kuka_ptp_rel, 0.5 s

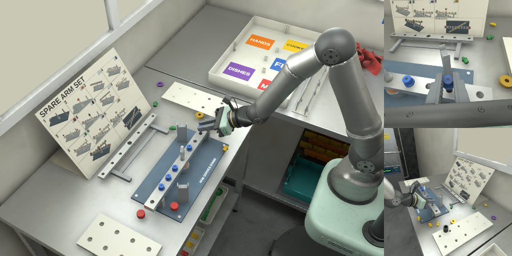R joints -1 25 -1 133 -21 -40 10, 590 52 101, 84 23 -50, 26 -97 -1, 16. Torso joints 484. Camera 181 891 1089, 32 -60 -73, -88 -48 0

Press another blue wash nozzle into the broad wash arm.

PTP_REL {A1 -0.53, A2 3.18, A3 -0.44, A4 0.11, A5 1.61, A6 -3.51, A7 -1.90}
GRIP(0.1)
